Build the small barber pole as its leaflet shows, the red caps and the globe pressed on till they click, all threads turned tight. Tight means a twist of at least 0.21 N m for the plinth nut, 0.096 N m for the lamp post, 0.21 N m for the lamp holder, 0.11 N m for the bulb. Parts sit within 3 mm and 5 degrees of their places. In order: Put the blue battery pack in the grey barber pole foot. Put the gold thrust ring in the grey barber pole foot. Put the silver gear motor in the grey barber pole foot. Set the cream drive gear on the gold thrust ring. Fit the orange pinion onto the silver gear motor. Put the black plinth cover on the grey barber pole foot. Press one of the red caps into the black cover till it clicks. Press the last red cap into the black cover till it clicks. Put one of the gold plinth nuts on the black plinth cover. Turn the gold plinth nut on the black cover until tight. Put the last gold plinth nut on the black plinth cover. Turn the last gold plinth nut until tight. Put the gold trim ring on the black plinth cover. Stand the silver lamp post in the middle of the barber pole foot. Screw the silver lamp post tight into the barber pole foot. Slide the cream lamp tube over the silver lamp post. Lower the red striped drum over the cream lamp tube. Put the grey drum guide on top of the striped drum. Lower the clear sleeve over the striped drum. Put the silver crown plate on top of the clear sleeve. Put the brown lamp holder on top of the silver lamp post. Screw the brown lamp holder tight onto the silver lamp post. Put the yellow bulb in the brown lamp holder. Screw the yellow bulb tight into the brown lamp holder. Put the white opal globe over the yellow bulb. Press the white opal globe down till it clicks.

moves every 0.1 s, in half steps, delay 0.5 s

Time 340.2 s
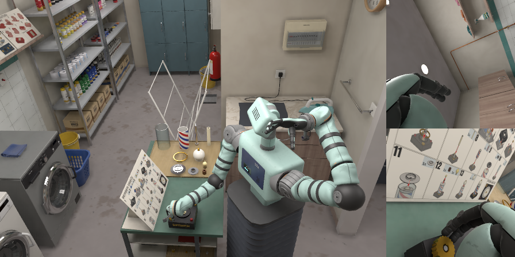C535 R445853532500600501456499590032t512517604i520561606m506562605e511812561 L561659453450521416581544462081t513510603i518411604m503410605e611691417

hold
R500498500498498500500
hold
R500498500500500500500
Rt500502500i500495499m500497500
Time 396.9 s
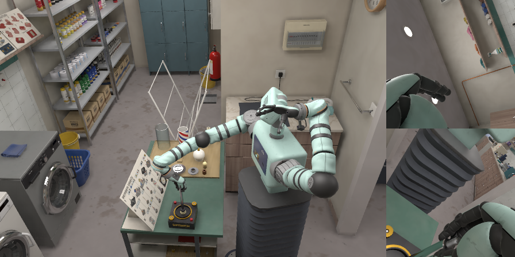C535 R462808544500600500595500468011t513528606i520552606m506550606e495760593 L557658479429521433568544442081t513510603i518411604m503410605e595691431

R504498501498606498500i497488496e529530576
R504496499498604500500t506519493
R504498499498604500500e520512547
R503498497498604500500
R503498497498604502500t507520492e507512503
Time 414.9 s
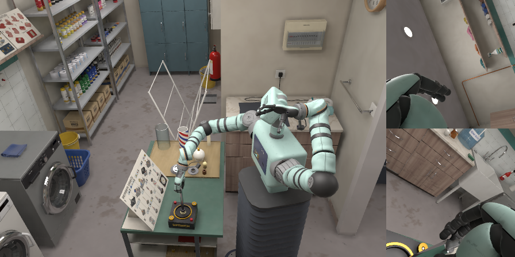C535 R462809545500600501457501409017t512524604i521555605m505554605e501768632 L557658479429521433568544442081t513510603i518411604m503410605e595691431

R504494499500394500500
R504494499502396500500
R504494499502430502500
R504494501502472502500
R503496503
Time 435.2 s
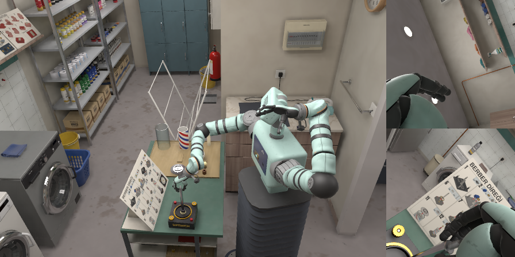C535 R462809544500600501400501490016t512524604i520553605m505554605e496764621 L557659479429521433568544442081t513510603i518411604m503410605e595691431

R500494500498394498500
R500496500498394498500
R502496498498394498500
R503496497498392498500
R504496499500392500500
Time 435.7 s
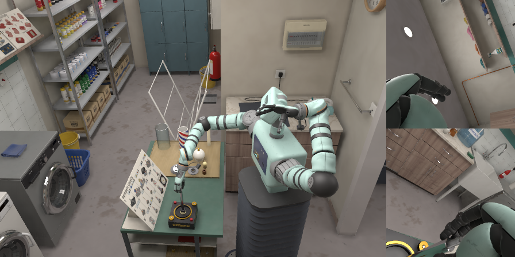C535 R462809545500600502456502410017t513524605i520554605m505554605e499761633 L557658479429521433568544442081t513510603i518411604m503410605e595691431

R504496499500394500500
R504494499500396500500
R504494499502426500500
R504496499502468502500
hold
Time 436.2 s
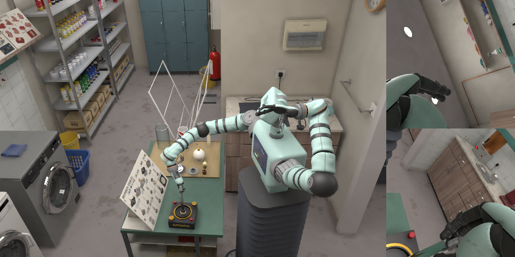C535 R462809545500600500552500414017t513525605i520554605m505554605e495762617 L557658479429521433568544442081t513510603i518411604m503410605e595691431

hold
hold
hold
Rt500504500i500498500m500496500
Rt500505500i500496500m500495500
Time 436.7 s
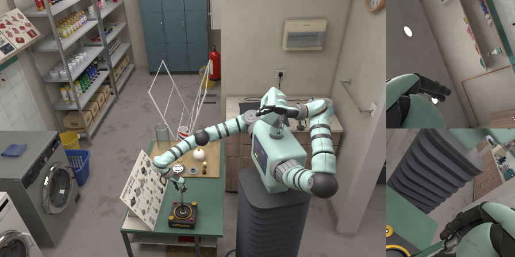C535 R462809544500600499596499471017t513525605i520554605m505554605e494757594 L557659478429521433568544442081t513510603i518411604m503410605e595691431

Rt500505500m500495500
R502496502500504500500t500501500i500496501m500495500
R503496503500510500500t500502499i500501500m500499499
R503498503500518500500t501509497i499498499m500497498
R501498504500550500500t501517495i499495498m499495497
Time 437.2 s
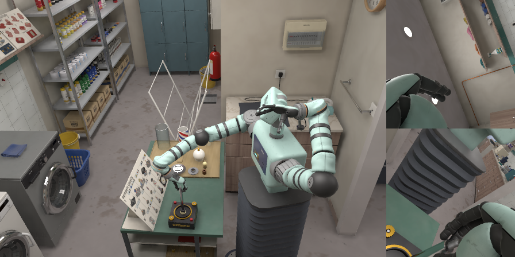C535 R462809545500600500596500471016t513525605i520554605m505554605e494757593 L557658479429521433568544442081t513510603i518411604m503410605e595691431

R500498502500586500500t501512496i499496498m500496498
R503496503498602500500t502513496i499495498m500495498e507520615
R503496503498606500500t502514495i499494498m500495498
R505496503498604500500t503515495i499493498m500494498
R504498501498604500500t503517494i498492498m499493497
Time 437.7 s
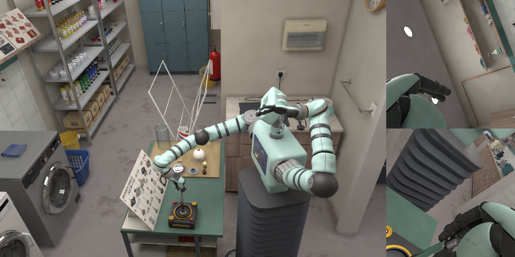C535 R462809544500600500593500464011t513527605i520551605m505550605e494758596 L557658479429521433568544442081t513510603i518411604m503410605e595691431

R502498500498604500500t503517493i498491497m499492496
R504498501498606500500i498492497
R504498499498604500500
R502496500498604500500
R502496500498604500500
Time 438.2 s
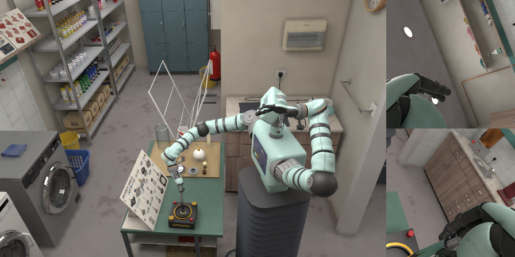C535 R462809545500600502529502404008t512530604i520551605m505549605e496762623 L557658479429521433568544442081t513510603i518411604m503410605e596691431

R502496498500604502500
R500496498502606502500
R500496498502606502500
R500496498502606502500
R498496500502596502500t505517494
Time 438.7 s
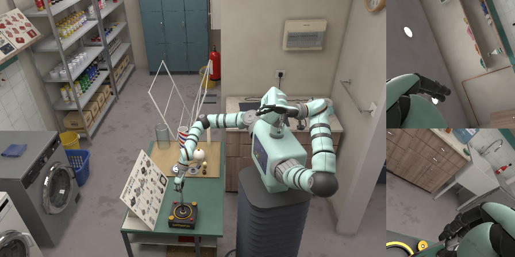C535 R462809545501600501435501424007t511530604i520551605m504548604e498757633 L557658479429521433568544442081t513510603i518411604m503410605e595691431

R498496500502560502500
hold
hold
hold
Rt504513495i499494498m500495498
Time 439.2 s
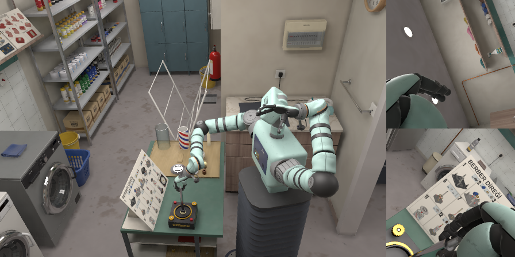C535 R462809545501600499401501513007t511530604i520551605m504548604e494759616 L557658479429521433568544442081t513510603i518411604m503410605e595691431

Rt501505499i500498500m500499500
Rt500499500i500501500m500501500
Rt500499500i500501500m500502500
Rt500499500i500502500m500502500
Rt500499500i500503500m500503500
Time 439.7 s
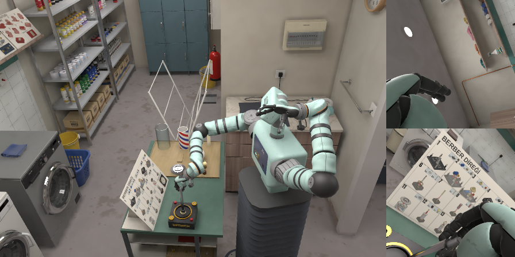C535 R462809545500600499408500539007t512530604i520550605m504548604e493757610 L557658479429521433568544442081t513510603i518411604m503410605e595691431

Rt501499500i500502500
Ri499500500
Rt501499499i500499500
Rt501500499
hold
R502496502500496500500
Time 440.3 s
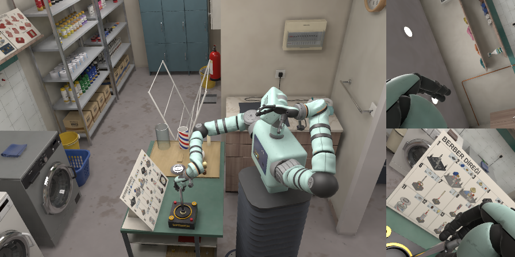C535 R462809545500600500408500539013t511526605i520553605m504551605e493757610 L557659479429521433568544442081t513510603i518411604m503410605e595691431

R502496502500486500500t500501500
R502498502500454500500
R503498503500420500500
R501496506498404500500t500499500m500501500
R501496506498402500500
R501496504498400500500
R501498504498400500500i500501500
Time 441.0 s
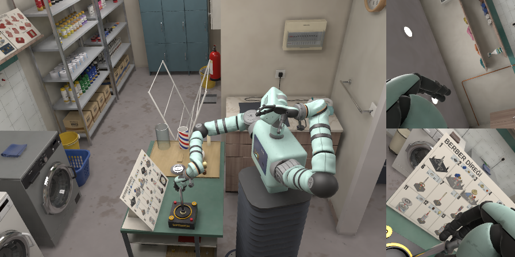C535 R462809544500600500406500534014t512525604i520552605m504552605e493758611 L557659479429521433568544442081t513510603i518411604m503410605e595691431

R500498502498402500500m501501500
R500496500498408498500t501500501
R500494500496442499500m501501501
R500494500496480501500i500501501
Ri500501500
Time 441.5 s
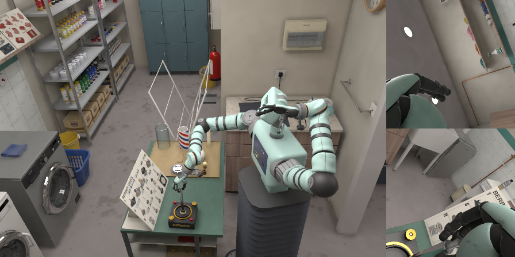C535 R462809545500600501413501451015t512525604i520552605m504553605e497760629 L557658479429521433568544442081t513510603i518411604m503410605e595691431

hold
hold
hold
hold
R504496501
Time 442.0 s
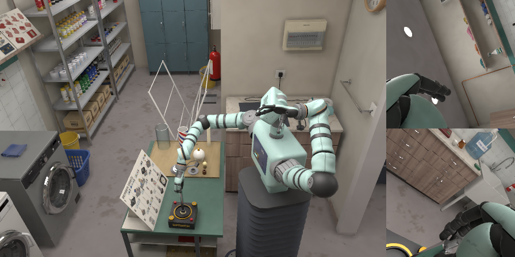C535 R462809545500600500458500409017t512525605i520554605m505554605e499758633 L556659479429521433568544442081t513510603i518411604m503410605e595691431

hold
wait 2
R502498500502500500500t500506500i500496501m500494500
hold
R500496500500502500500t500506500i500495500m500494500
R500496500500504500500t500500499i500493499m500499499
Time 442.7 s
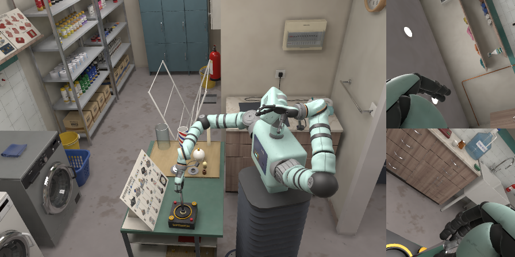C535 R462809545500600500458500409017t512525605i520554605m505554606e499758634 L557658479429521433568544442081t513510603i518411604m503410605e595691431

R502498500500508500500i500493499
R502498500500518500500t501508498i499498499m500497498
R502498502500548500500t501516496i498497499m500494498
R502498502500578500500t502520495i498496498m500492498
R502498502500592500500t503519494i498494497m500493497
R502498500500598502500t503519493i498492497m499491496
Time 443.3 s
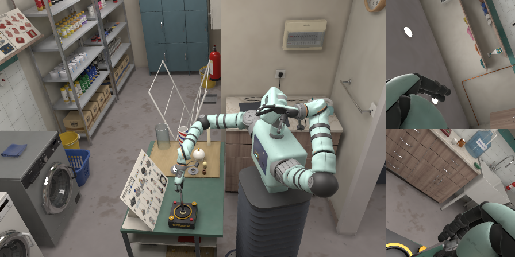C535 R462809545500600501457501410011t512527606i521550606m505549606e498758633 L557658479429521433568544442081t513510603i518411604m503410605e595691431

R502498498500598502500t503520492i498490496m499489495
R500498498500596502500t504521492
R500498500502596502500e483490420
R500496502502590500500t508521492
R500496502502556500500
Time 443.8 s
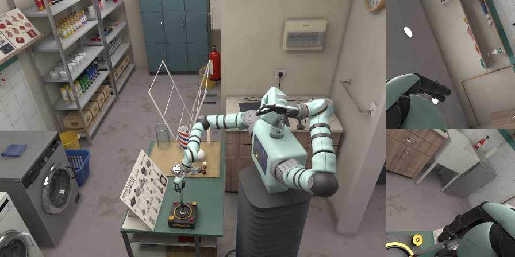C535 R462809545501600500417501444008t512529605i520549606m506549606e497758630 L557658479429521433568544442081t513510603i518411604m503410605e595691431

R500496502502520502500t512520493i498494498m499488494
hold
Rt514520493m499487494
Rt511515495i499495498m500491496
Rt503505499i499498499m501497499
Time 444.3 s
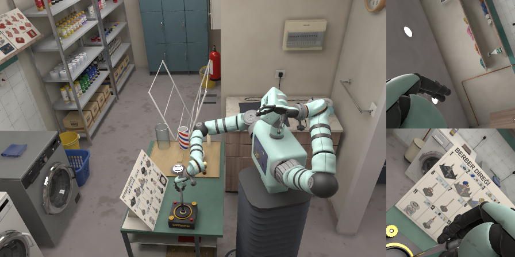C535 R462809544500600499405501530006t506530604i520547605m505550606e493757612 L557659479429521433568544442081t513510603i518411604m503410605e595691431

Rt499499500i500500499m501501500
Rt499499500i500501500m500502500
Rt500498500i500502500m500503500
Rt501498500i500503500m500503500
Rt502495500i500506500m500505500
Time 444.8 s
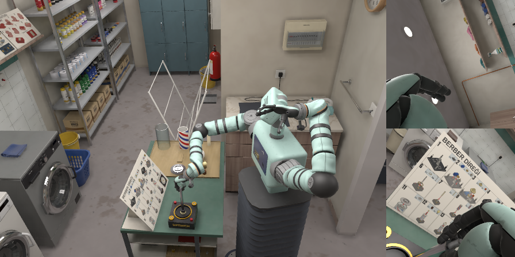C535 R462809544500600500408500538005t506530604i520547605m504549606e493757609 L557658479429521433568544442081t513510603i518411604m503410605e595691431

Rt506493500i500508501m500505500
Rt506495500
Rt505498500m501502499
Rt503500500
hold
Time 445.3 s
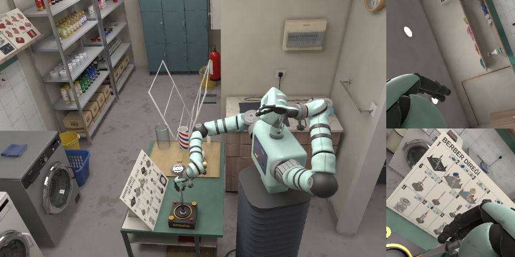C535 R462809544500600500408500538011t505527604i521549605m504552606e493757609 L557659479429521433568544442081t513510603i518411604m503410605e595691431

R502496502502500498500
R502498502511492495500
R500500500521484493500
R500500498527480492500
R501498496529480492500
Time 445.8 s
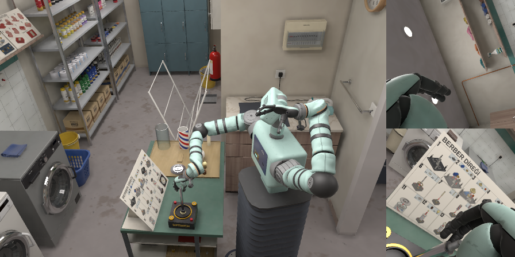C535 R462809544500600500408500538023t512522604i521557606m505557605e493757609 L557659479429521433568544442081t513510603i518411604m503410605e595691431

R501496496529482492500
R503496497527482494500
R503498497528480496500
R502498500528480496500
R503498497528480496500
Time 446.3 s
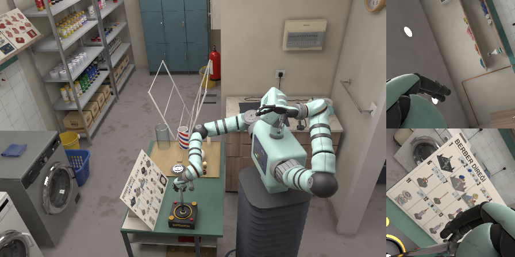C535 R462809544505598517404500527023t512522604i521557606m505557605e493756605 L557658479429521433568544442081t513510603i518411604m503410605e595691431

R503500497528480498500
R504500499529480500500
R504500499529480502500
R504498499529482502500
R504498499527482502500
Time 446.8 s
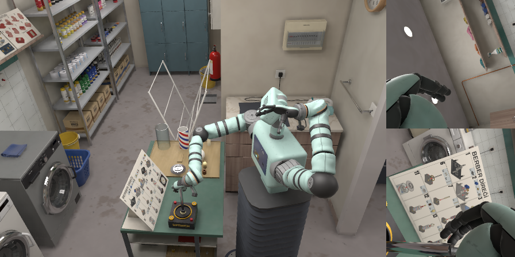C535 R462809544504590544400500509023t512522604i521557606m505557605e493754596 L557659479429521433568544442081t513510603i518411604m503410605e595691431

R504498501517488502500
hold
hold
hold
hold
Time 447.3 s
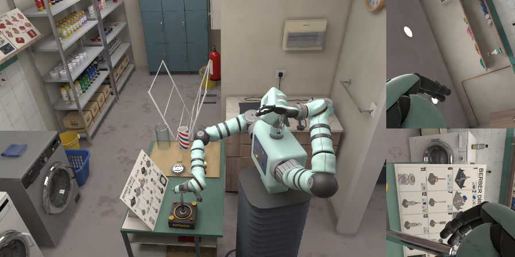C535 R462810543494574567400500491023t512522604i521557606m505557605e495754588 L557659479429521433568544442081t513510603i518411604m503410605e595691431

Rt501503500i499496500m500498500
R502498502t501505500i499494500m500496500
Ri500494499m500496500
Rt500504500i500493499m500495500
Rt500499500i500494500m500495500
Rt500499500
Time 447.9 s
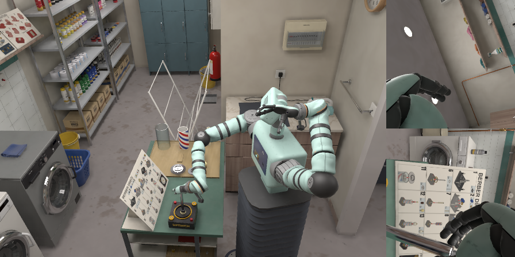C535 R462809543491570571401500487023t512522604i521557606m505557605e495754586 L557658479429521433568544442081t513510603i518411604m503410605e595691431

Rt500501500i500499500m500500499
Rt501513497i499496498m500496498
Rt502524491i498491495m499492495
Rt503530486i497487493m499488494
R501498504500502500500t503528487i497486494m499488494
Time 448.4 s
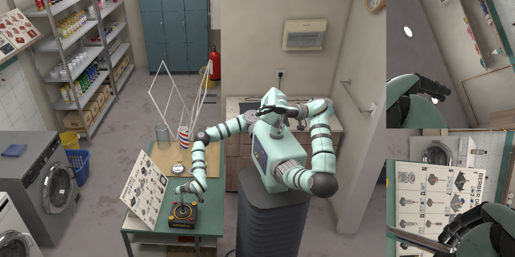C535 R462810543491570571401500487012t513525605i520549605m505552605e495754586 L557658479429521433568544442081t513510603i518411604m503410605e595691431

R500496502500508500500m499487494
R498496502500516500500
R497496503500520500500
R498496502498520500500
R499496504498518500500
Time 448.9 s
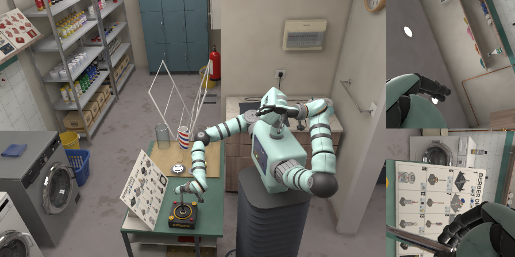C535 R462810543491570571401500487009t513528604i520548605m505550604e495754586 L557658479429521433568544442081t513510603i518411604m503410605e595691431

R499496504500518500500e507486474
R499496504500520500500
R499496504500520502500
R499496504500518502500
R499496506500518500500
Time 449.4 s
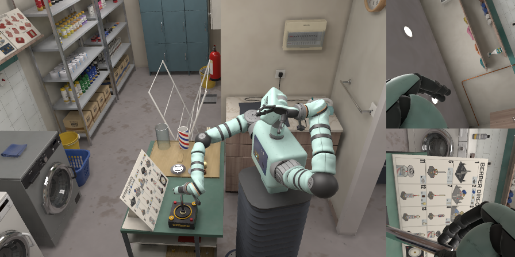C535 R462810543501571571400500501008t512528604i520547605m504550605e496754582 L557659478429521433568544442081t513510603i518411604m503410605e595691431

R501496506500520500500
R501496506500520500500
R501496506500520500500
R501496506500520500500
R501496506500520500500
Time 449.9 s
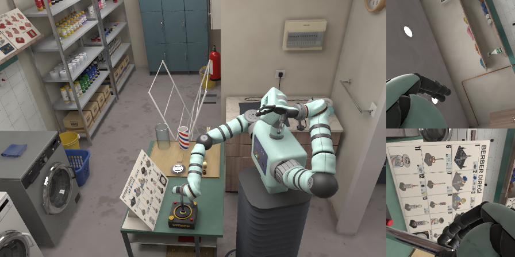C535 R461810543514570570402500519007t511528604i520546604m504550604e498752576 L557659478429521433568544442081t513510603i518411604m503410605e595691431

R501496506500518500500
hold
R503496505500504502500t506528487
hold
hold
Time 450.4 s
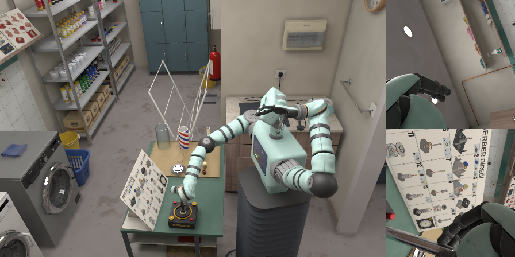C535 R461810543527570566407500537007t511528604i520545604m504550604e501752570 L556659478429521433568544442081t513510603i518411604m503410605e595690431

hold
hold
hold
hold
hold
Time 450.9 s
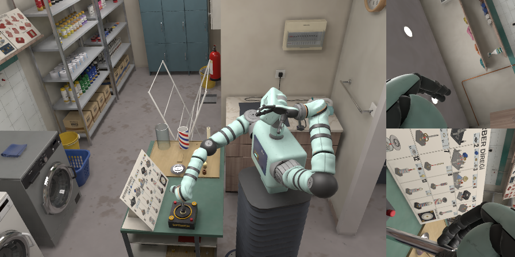C535 R461810543532570563411500545007t511528604i520545604m504550604e503753566 L557659479429521433568544442081t513510603i518411604m503410605e595690431

Rt503524488i498490495m501486493
Rt501512496i499495498m501493497
R503498505t499500500i499500500m499500500
Rt499499500i499501500m498501500
Rt499499500i500502500m499501500
Rt500499500i500503500m499502500
Rt500497500i500504500m499503500
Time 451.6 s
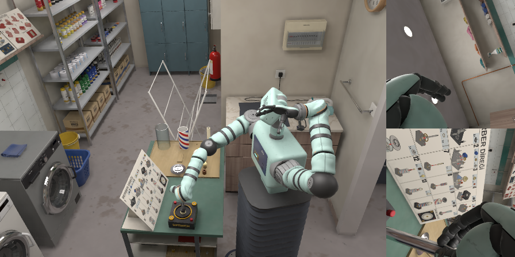C535 R461810543532570563411500545005t514530604i520545604m506550605e504753566 L557659478429521433568544442081t513510603i518411604m503410605e595690431

Rt500494500i500509501m500506500
Rt499493500i500511501m501504500
Rt499496500i500507501m501502500
Rm501500500
R504496501500492500500t500501500i500499500
